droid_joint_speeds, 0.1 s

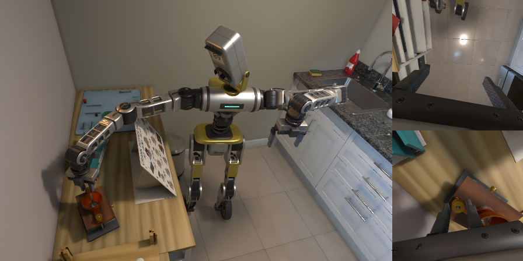R joints 86 71 -88 43 -89 87 167, 408 -653 123, 0 0 -100, 26 96 0, 30. L joints 131 45 -101 108 -57 98 -117, 365 172 344, 0 0 -100, 0 100 0, 110. Torso joints 479. Base. Camera 1078 -326 1047, -74 13 -66, 9 99 8

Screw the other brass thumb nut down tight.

[0.00, 0.00, 0.00, 0.01, 0.00, 0.00, 0.00, 0.64, 0.00, 0.00, 0.00, 0.00, 0.00, 0.00, 0.00, 0.00, 0.000, 0.000, 0.000, 0.00]
